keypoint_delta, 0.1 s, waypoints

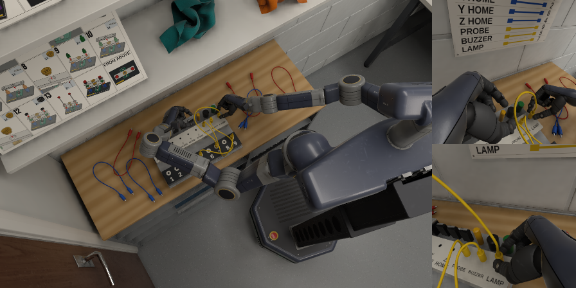R 26 1371 603, -57 75 -34, -53 -3 84, 2, tips 16 35 124, 17 58 126, 6 45 63, -10 43 56, -22 42 51. L -89 1245 528, 69 69 20, 27 0 -96, 12, tips 15 -28 124, 16 -65 125, 6 -43 74, -10 -40 66, -21 -40 59. Base. Camera 1444, 1 95 32, 100 -1 0

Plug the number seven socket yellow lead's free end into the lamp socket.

R502507500497500503502500496t502516495i503483493m500500500r500500500l501499501 L501501500498499503500500495t500500500i500500500m500500499r500500500l500500499 B500500500
